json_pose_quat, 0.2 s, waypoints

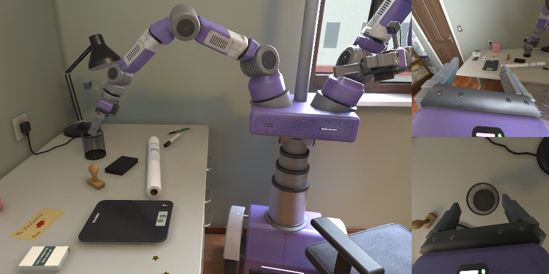R 249 -763 124, 17 -47 -87, -94 -35 0, 94. L 367 75 397, 51 -86 -7, -82 -45 -36, 94. Camera 1195 -133 518, -90 -19 -38, -21 98 0
{"right": {"position": [0.249, -0.763, 0.124], "rotation": [0.147, 0.793, -0.552, 0.211], "gripper": 0.094}, "left": {"position": [0.367, 0.075, 0.397], "rotation": [0.224, 0.557, -0.474, 0.644], "gripper": 0.094}}

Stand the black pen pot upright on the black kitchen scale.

{"right": {"position": [0.247, -0.774, 0.104], "rotation": [0.146, 0.799, -0.544, 0.213]}, "left": {"position": [0.367, 0.075, 0.398]}}
